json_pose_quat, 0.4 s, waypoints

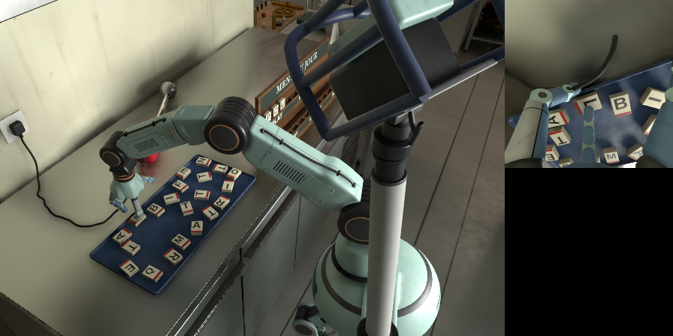R 640 -10 33, 9 -6 -99, -91 -41 -6, 96, tips 0 -23 147, 98 57 127, -28 16 146. Base. Camera 24 723 971, 22 -72 -66, -96 -29 -1
{"arm": {"position": [0.640, -0.010, 0.033], "rotation": [0.002, 0.839, -0.541, 0.055], "gripper": 0.096, "thumb": [0.000, -0.023, 0.147], "index": [0.098, 0.057, 0.127], "middle": [-0.028, 0.016, 0.146]}, "base": [0.000, 0.000, 0.000]}

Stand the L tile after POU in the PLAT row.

{"arm": {"position": [0.625, -0.009, 0.038], "rotation": [0.000, 0.839, -0.541, 0.050], "gripper": 0.108, "thumb": [0.000, -0.022, 0.147], "index": [0.097, 0.056, 0.126], "middle": [-0.044, 0.027, 0.149]}}
